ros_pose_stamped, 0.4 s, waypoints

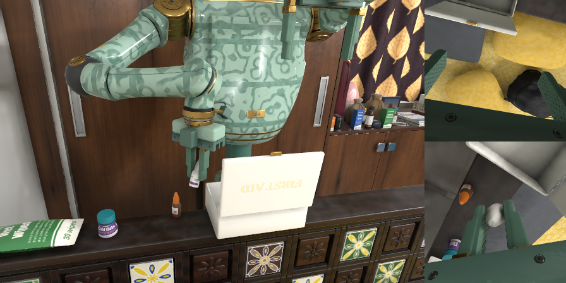R 356 -221 134, 2 -3 -100, 71 70 0, 20. L 453 -20 405, 0 0 -100, 0 100 0, 110. Camera 913 -318 427, -91 21 -36, 22 97 2
right_pose: {position: {x: 0.3561, y: -0.2207, z: 0.1335}, orientation: {x: 0.384, y: 0.923, z: -0.008, w: 0.016}}
right_gripper: {position: 0.0205}
left_pose: {position: {x: 0.4527, y: -0.0201, z: 0.4049}, orientation: {x: 0.001, y: -1.000, z: 0.000, w: 0.001}}
left_gripper: {position: 0.1100}

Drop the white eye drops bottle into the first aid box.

right_pose: {position: {x: 0.3667, y: -0.0665, z: 0.0896}, orientation: {x: 0.372, y: 0.903, z: -0.080, w: 0.199}}
right_gripper: {position: 0.0002}
left_pose: {position: {x: 0.4527, y: -0.0199, z: 0.4045}, orientation: {x: 0.001, y: -1.000, z: 0.000, w: 0.000}}
